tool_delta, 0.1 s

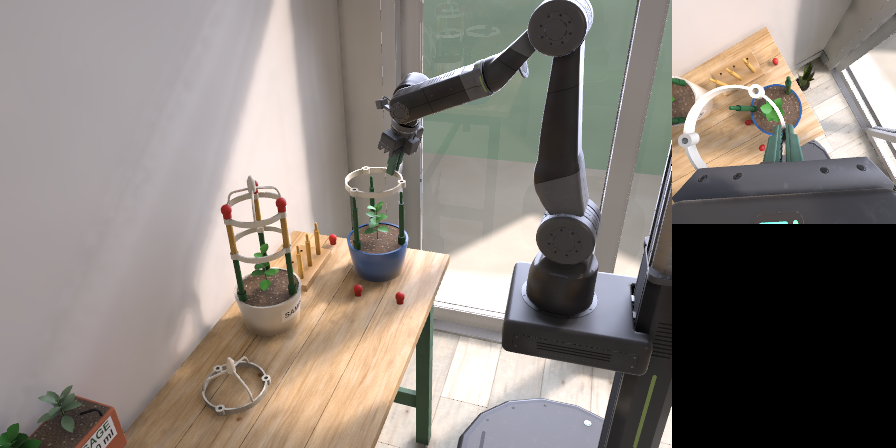R 98 676 1379, -21 95 22, 72 0 70, 4. Base. Camera 988, -4 52 86, 100 7 0

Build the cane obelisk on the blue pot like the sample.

R514531515495501512496 B500500500
